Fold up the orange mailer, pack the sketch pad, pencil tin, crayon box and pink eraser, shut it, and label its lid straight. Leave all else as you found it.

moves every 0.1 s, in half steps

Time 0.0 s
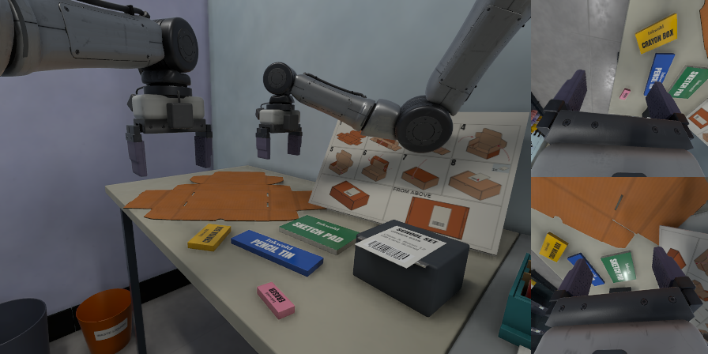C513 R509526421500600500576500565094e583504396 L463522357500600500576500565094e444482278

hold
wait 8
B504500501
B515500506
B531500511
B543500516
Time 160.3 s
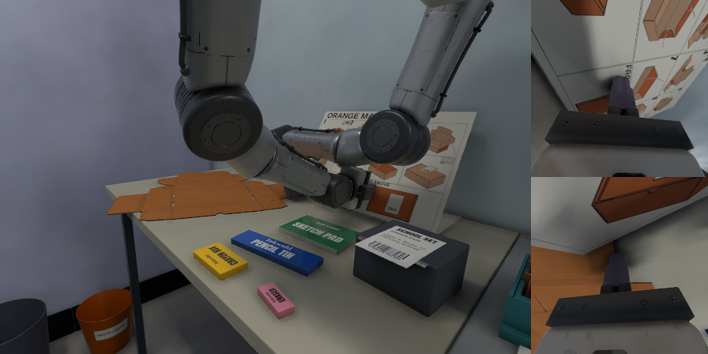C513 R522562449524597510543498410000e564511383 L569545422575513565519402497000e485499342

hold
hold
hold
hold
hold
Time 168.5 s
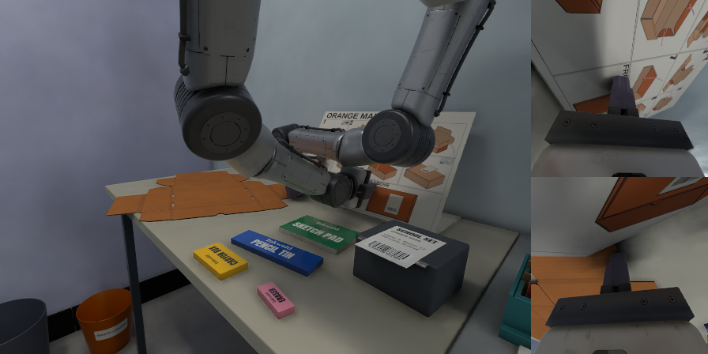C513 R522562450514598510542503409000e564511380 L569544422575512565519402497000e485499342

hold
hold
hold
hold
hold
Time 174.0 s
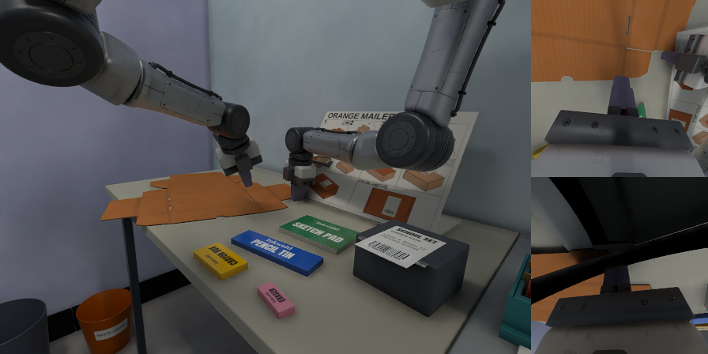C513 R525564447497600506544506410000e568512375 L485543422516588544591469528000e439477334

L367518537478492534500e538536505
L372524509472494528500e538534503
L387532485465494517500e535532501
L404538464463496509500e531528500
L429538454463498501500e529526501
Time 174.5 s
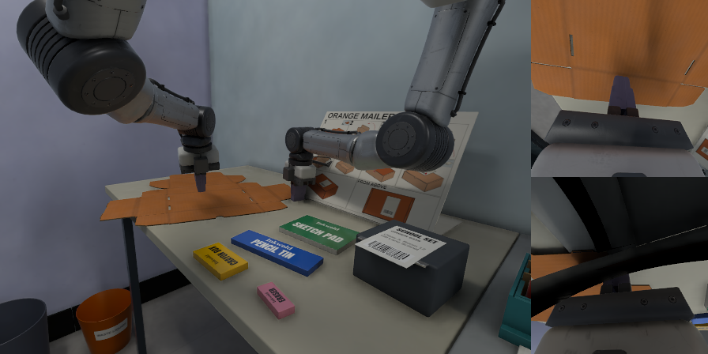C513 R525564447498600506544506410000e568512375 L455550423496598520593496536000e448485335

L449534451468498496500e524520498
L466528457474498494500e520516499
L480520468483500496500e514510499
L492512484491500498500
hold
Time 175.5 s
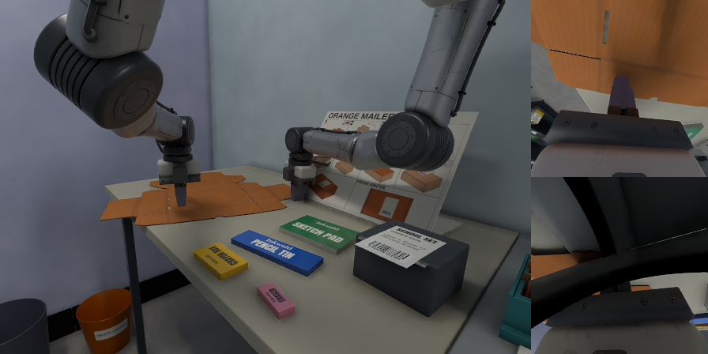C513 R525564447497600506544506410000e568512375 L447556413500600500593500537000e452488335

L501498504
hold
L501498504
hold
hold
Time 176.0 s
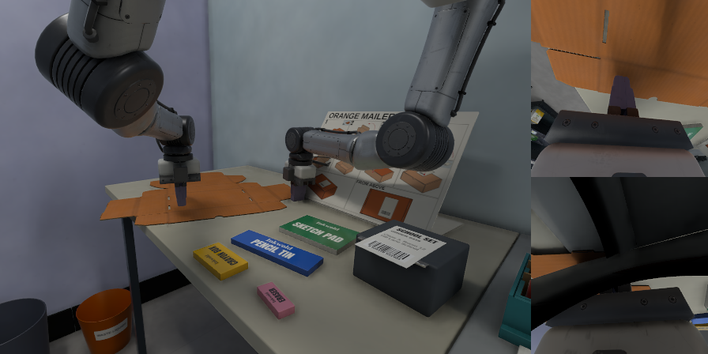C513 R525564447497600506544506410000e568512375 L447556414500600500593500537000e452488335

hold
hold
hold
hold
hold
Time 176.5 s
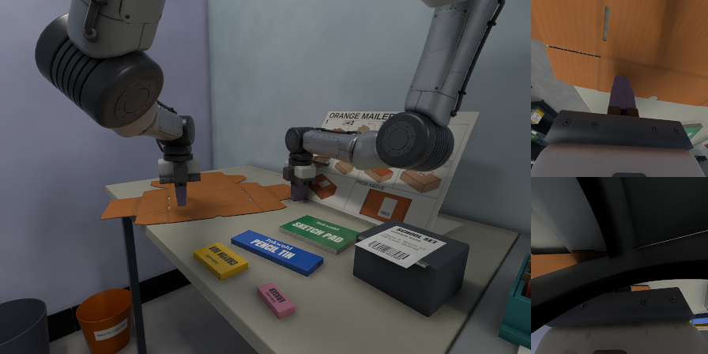C513 R525564447497600506544506410000e568512375 L447556414500600500593500537000e452488335

hold
hold
hold
hold
hold
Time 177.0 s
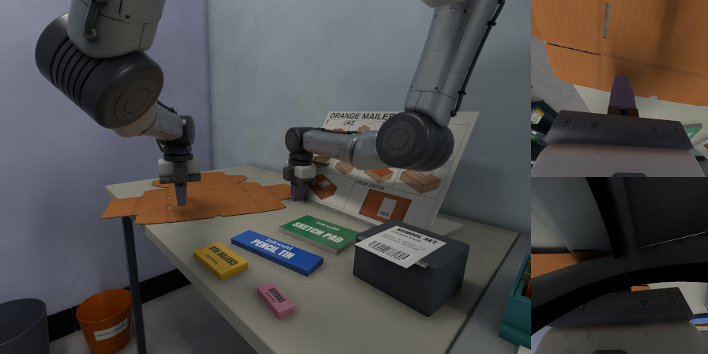C513 R525564447497600506544506410000e568512375 L447556414500600500593500537000e452488335

hold
hold
hold
hold
hold
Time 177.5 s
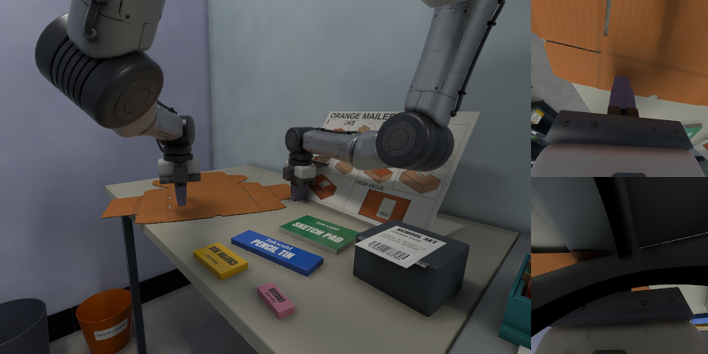C513 R525564447497600506544506410000e568512375 L447556414500600500593500537000e452488335

hold
hold
hold
hold
hold
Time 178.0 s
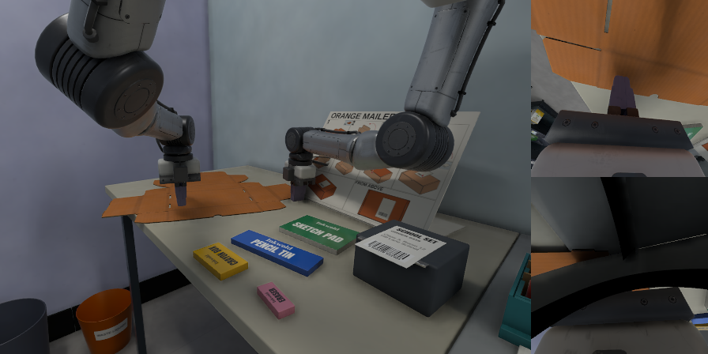C513 R525564447497600506544506410000e568512375 L447556414500600500593500537000e452488335

hold
hold
hold
hold
R496502501502502500500 L496518493
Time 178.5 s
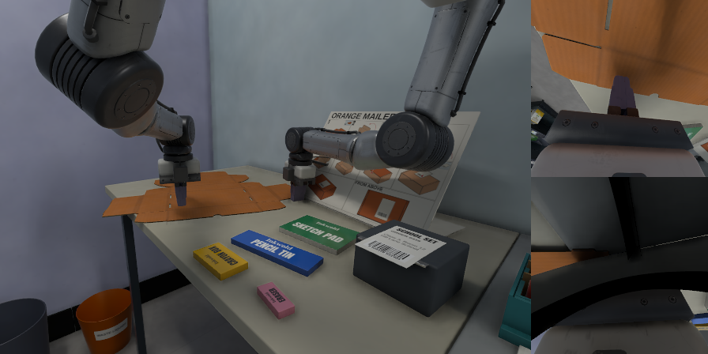C513 R525564447497600506544506410000e568512375 L447556414500600500593500537000e452488335

R491502498504504499500 L492534484500498500500
R487502499 L494538483
R486504501 L496530493
R484504502500500502500 L498524500
R483504504 L498520499
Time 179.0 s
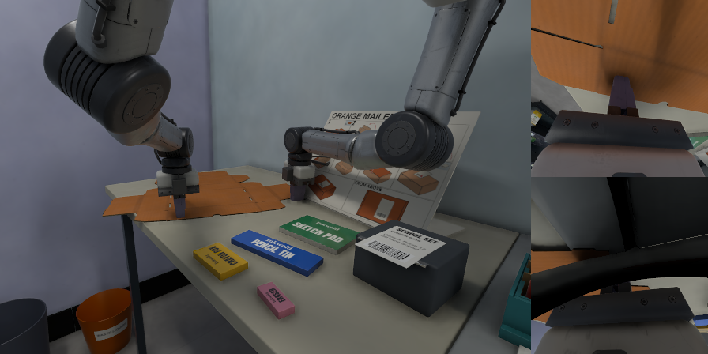C513 R524564447498600507542507410000e567511374 L446563411500600500593500538000e454489335

R483504506500496502500 L505526480500496500500
R486504510500494502500 L513530462500492500500
R489504507502492501500 L519532452498490500500
R498504499502492500500 L522532449498492499500
R501504496502492500500 L525532451498492499500
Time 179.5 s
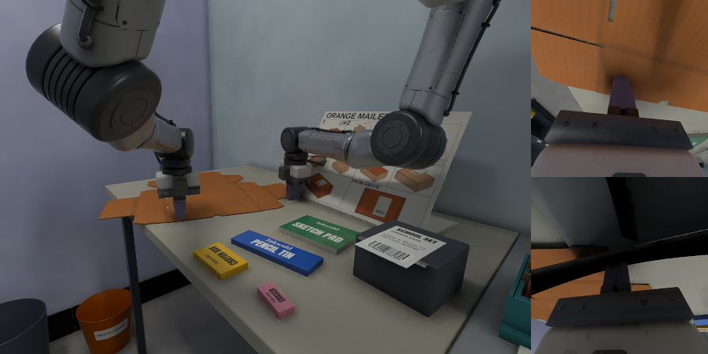C513 R521564449497600507547507412000e567511376 L447563408500600501590500543000e453492329

R503504495500492500500 L525532451498492499500
R503504495500492500500 L527532452496490499500
R503504497500492500500 L528532454496490499500
R503504497502492500500 L530532453498490499500
R505504497502490500500 L530532455498492499500
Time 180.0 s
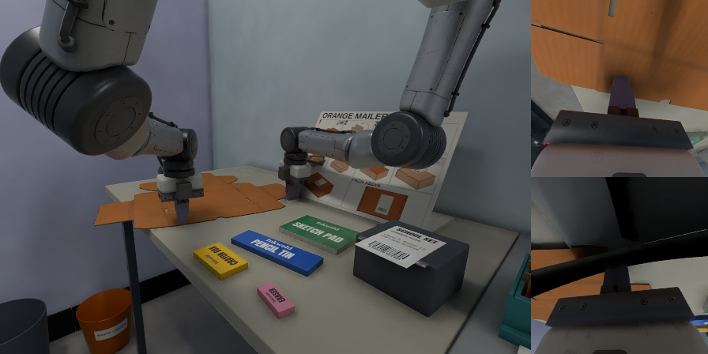C513 R521564449497600507553507416000e568512377 L451563402499600501587500550000e453495322

R505504497500490500500 L530532455498492499500
R505504497500492500500 L532532455498492499500
R505504497500492500500 L532532457498490499500
R505504497502490500500 L533532459496490499500
R507504496502490500500 L535532458495492497500
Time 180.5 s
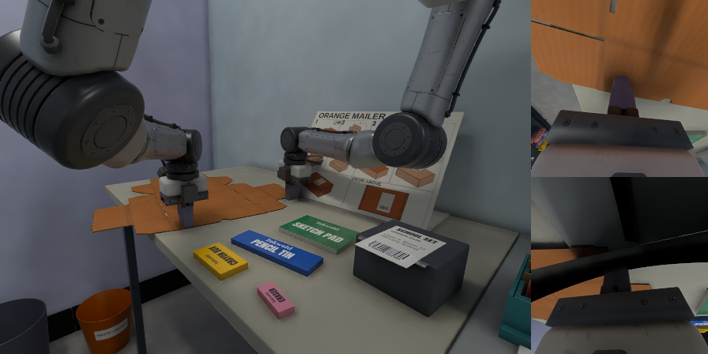C513 R521564449496600506560508420000e569512378 L454563396499600501582500557000e454497316

R508504498502492500500 L539532457497492497500
R508504498500492498500 L541532457497492497500
R508504500501490498500 L543532456495490497500e510512473
R508504500502490500500 L545532458495490497500
R508504500502490500500 L546532460497492497500
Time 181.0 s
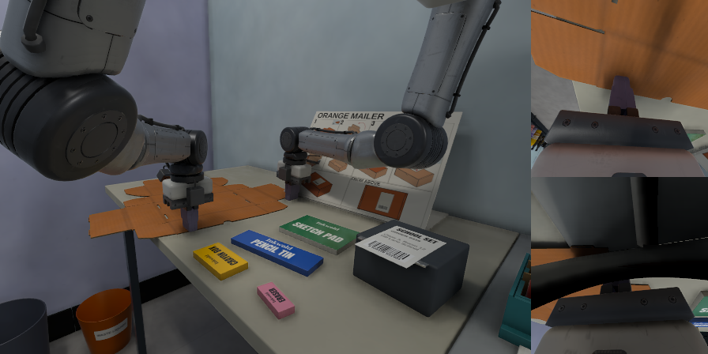C513 R520564449496600506566507425000e570512379 L458563391499600501578500563000e455499310

R509504502502490500500 L548532459497492497500
R509504502502490500500 L548532459495492497500
R509504502502490500500 L550532461495492495500
R509504504502490500500 L548532463495492495500
L542532469
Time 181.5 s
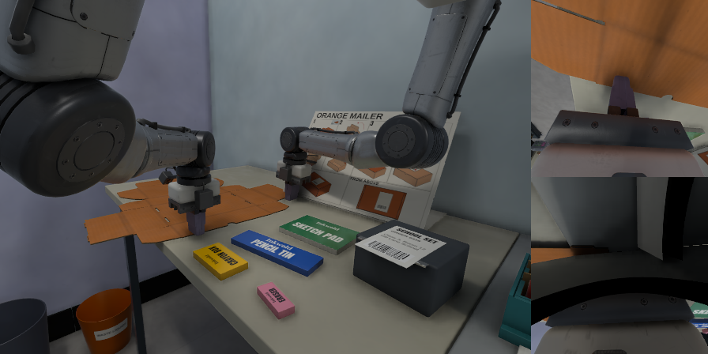C513 R520564449495600505571507430000e572512380 L463563387498600502573500568000e457501305

hold
hold
hold
hold
L525532483
hold
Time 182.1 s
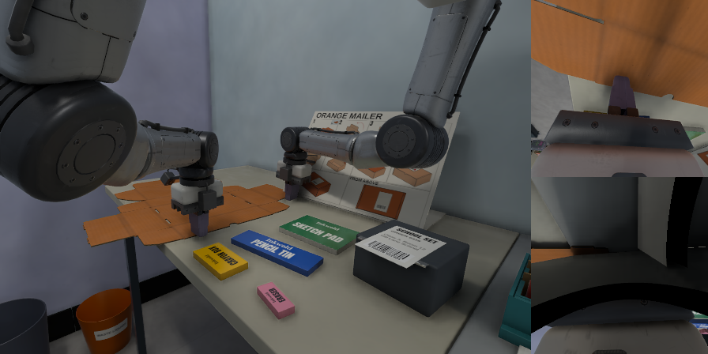C513 R520564450495600505572508431000e572512381 L465563385498600502572500569000e457501305

hold
hold
hold
hold
hold
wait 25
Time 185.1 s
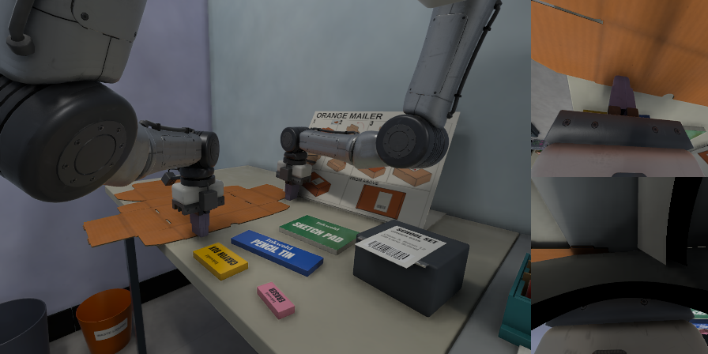C513 R520564450494600506572508431000e572512381 L465563385498600502572500569000e457502305

hold
hold
hold
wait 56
R508486498501496498500 L508508492
R507468494504488493500 L506486499
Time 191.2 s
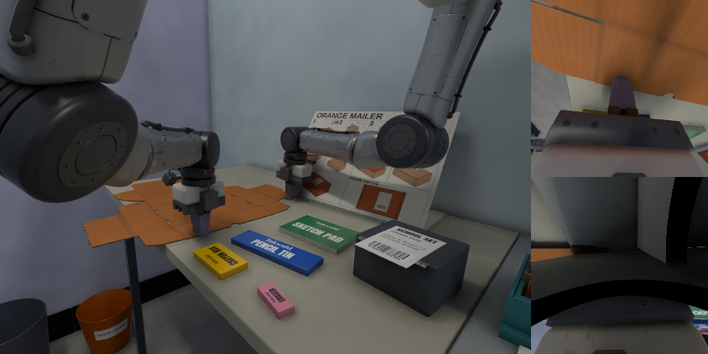C513 R521563450495600506573508432000e572513381 L466563385499600501572500569000e457502304

R504456491509468487500 L521464528498502499500
R498454492512450483500 L538450563
R501454498514442480500e540500527 L562468592500504500500
R510454500513440478500 L580492604
R516458496513440478500 L584504607500504500500
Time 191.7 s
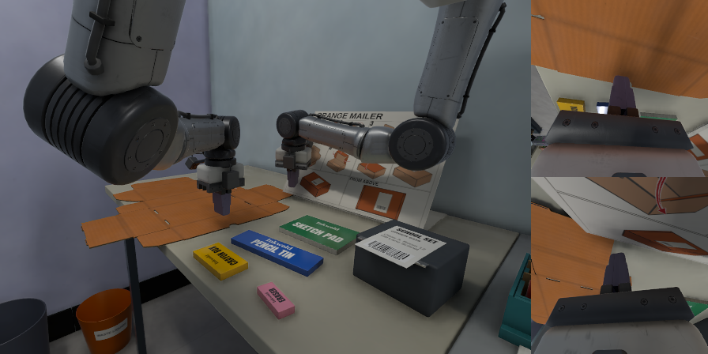C513 R522551448505599516594500467000e579513385 L477556400500600500574500567000e463501321

R515458494513440478500 L580506604500504500500e561482611
R515458494513440478500 L568524592500504500500
R517458496513440478500 L556544575502504500500
R520460497513440478500 L535550541
R519460495513440478500 L509538512
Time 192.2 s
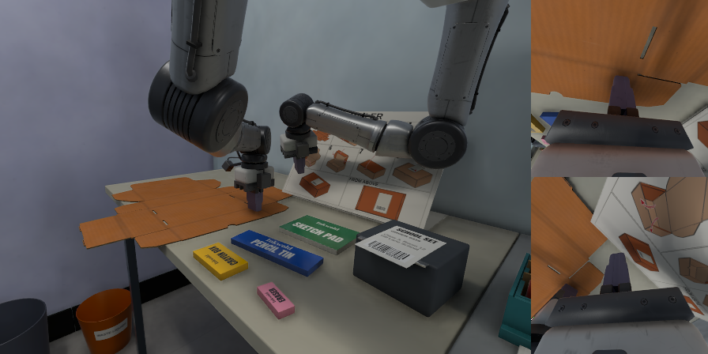C513 R526540447511594533596482519000e592512394 L494563422500600500576500565000e479497344

R517460494513440478500 L482522492500500500500
R520460497513440478500 L466522480
R521458501513440478500 L450524473
R498500499500498500500 L505500503500500500500
hold
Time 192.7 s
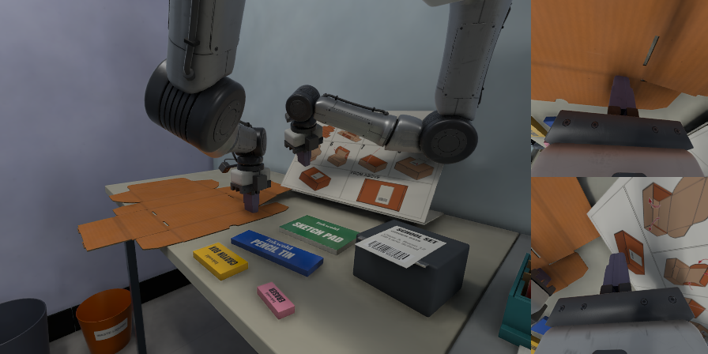C513 R528535446510591541587472541000e598510398 L491563421501600501576499565000e478496343

R500496500500498500500
hold
hold
R500500502
hold
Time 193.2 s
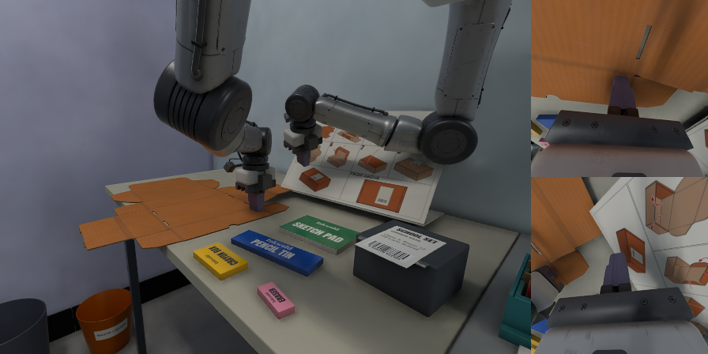C513 R528535445510591541586472542000e598510398 L494563422501600501576499564000e480496344

hold
hold
hold
hold
hold
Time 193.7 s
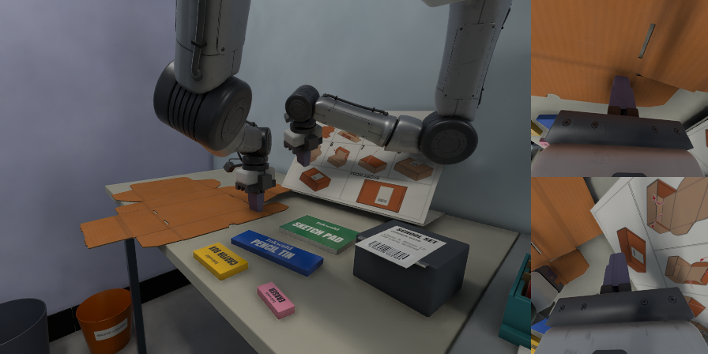C513 R528535445510591541586472542000e598510398 L494563422501600501576499564000e480496344

hold
hold
hold
hold
hold
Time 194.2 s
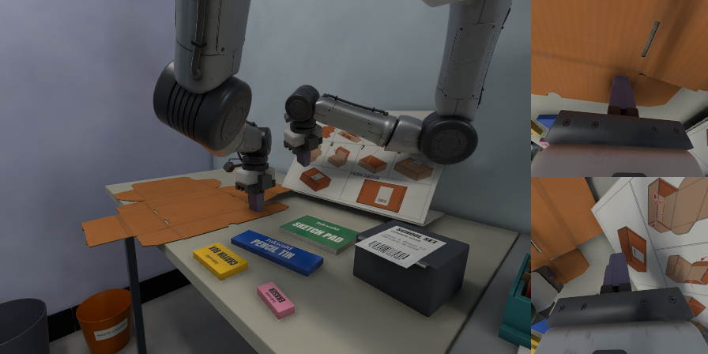C513 R528535445510591541586472542000e598510398 L494563422501600501576499564000e480496344

hold
hold
hold
hold
hold
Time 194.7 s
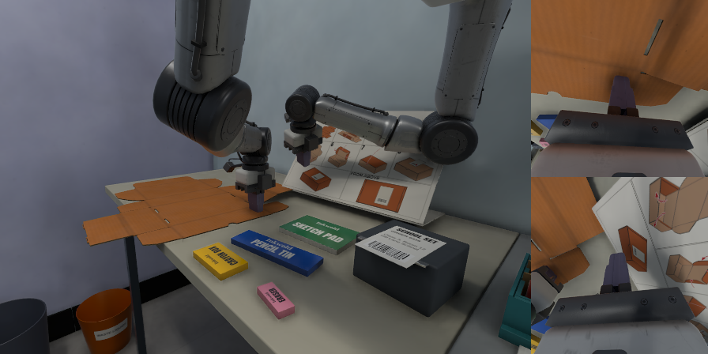C513 R528535445510591541587472542000e598510398 L494563422501600501576499564000e480496344

hold
hold
hold
hold
hold
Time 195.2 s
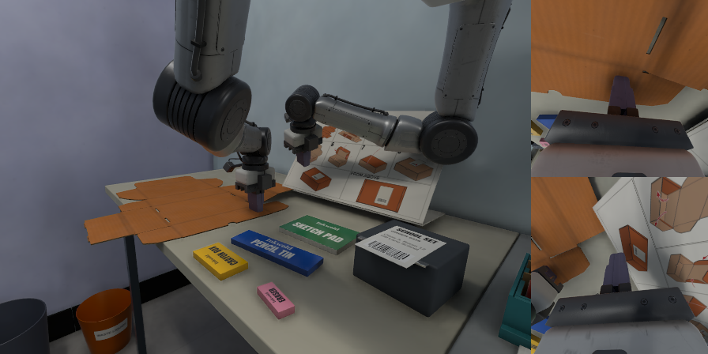C513 R528535445510591541587472542000e598510398 L494563422501600501576499564000e480496344

hold
hold
hold
hold
hold
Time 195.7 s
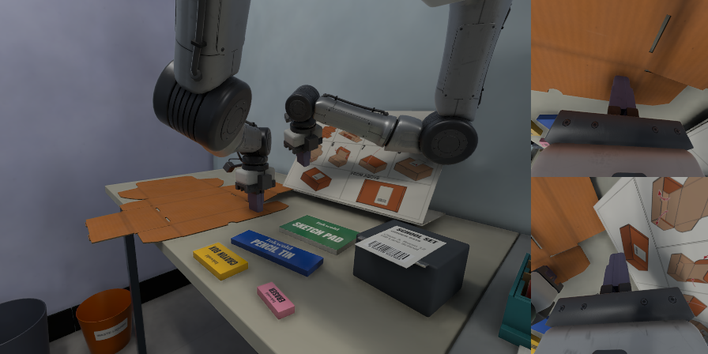C513 R528535445510591541587472542000e598510398 L494563422501600501576499564000e480496344

L501500504
hold
hold
hold
hold
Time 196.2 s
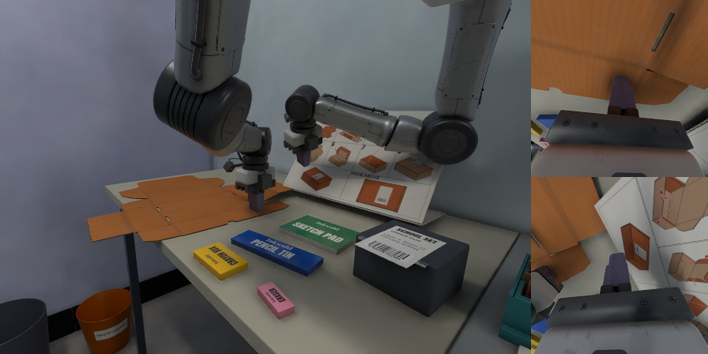C513 R528535445510591541587472542000e598510398 L494563422501600501576499564000e480496344

hold
hold
hold
hold
hold
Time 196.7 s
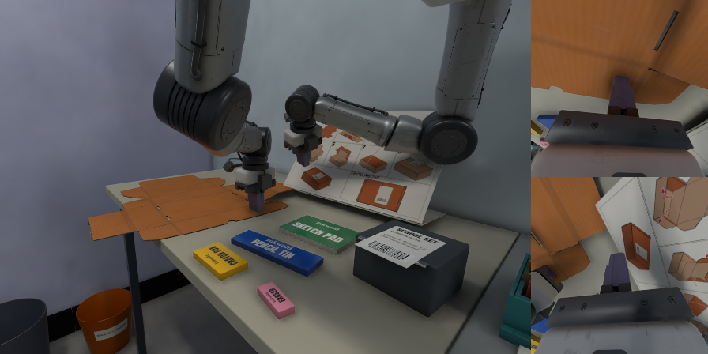C513 R528535445510591541587472542000e598510398 L494563422501600501576499564000e480496344

L500500502
hold
hold
hold
hold
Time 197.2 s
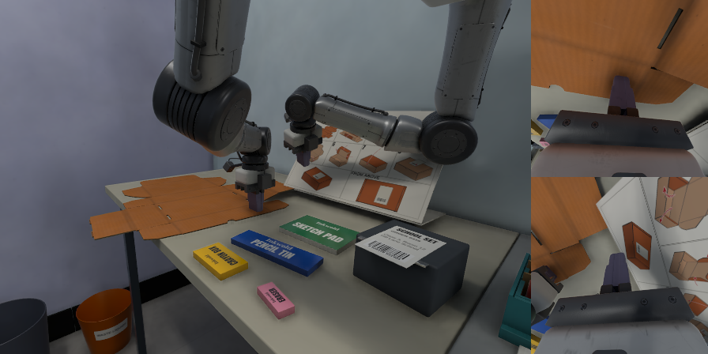C513 R528535445510591541587472542000e598510398 L494563422501600501576499564000e480496344

hold
hold
hold
hold
hold
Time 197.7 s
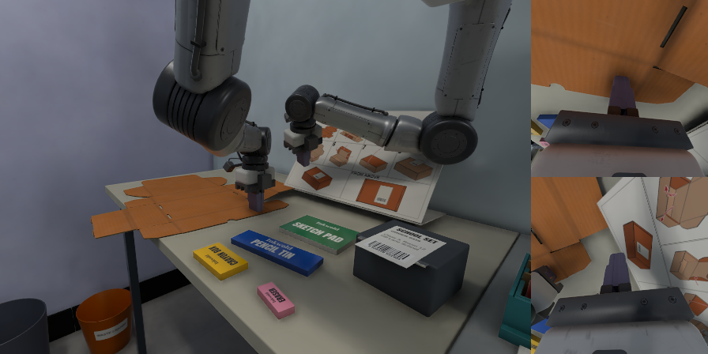C513 R528535445510591541587472542000e598510398 L494563422501600501576499564000e480496344

hold
hold
hold
hold
hold
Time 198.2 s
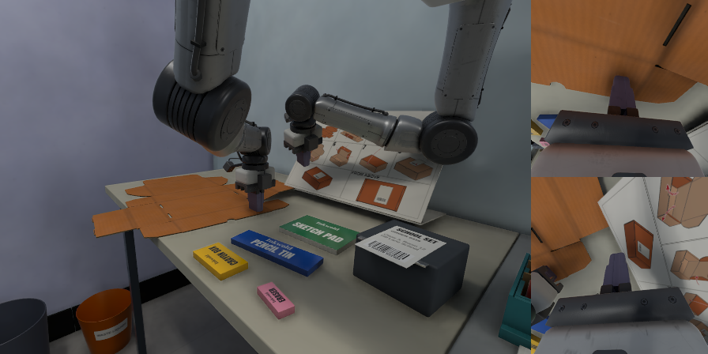C513 R528535445510591541587472542000e598510398 L494563422501600501576499564000e480496344

hold
hold
hold
hold
hold
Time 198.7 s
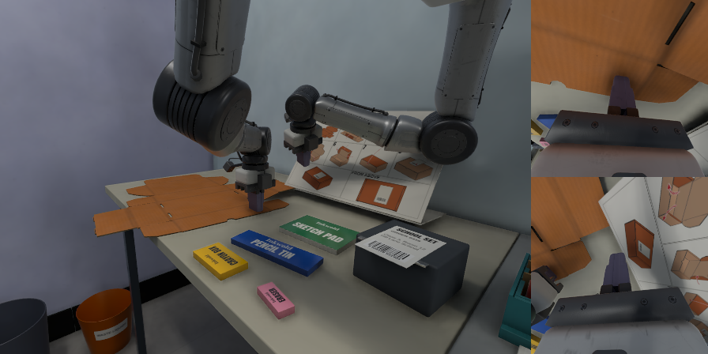C513 R528535445510591541587472542000e598510398 L494563422501600501576499564000e480496344

hold
hold
L500500502
hold
hold
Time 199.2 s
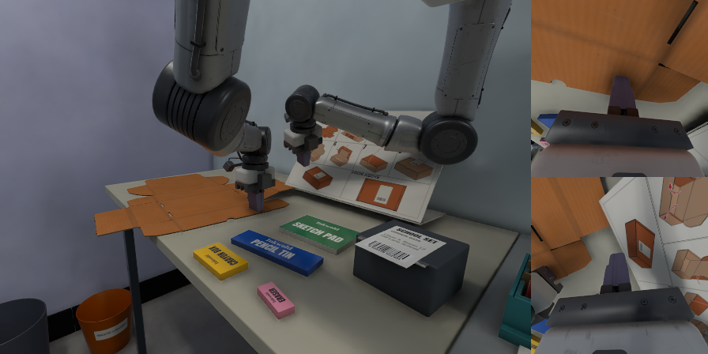C513 R528535445510591541587472542000e598510398 L494562422501600501576499564000e480496344

hold
hold
hold
hold
hold
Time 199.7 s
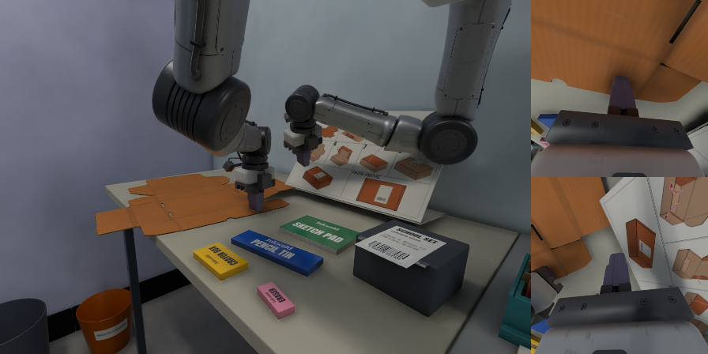C513 R528535445510591541587472542000e598510398 L494562422501600501576499564000e480496344

hold
hold
hold
hold
hold
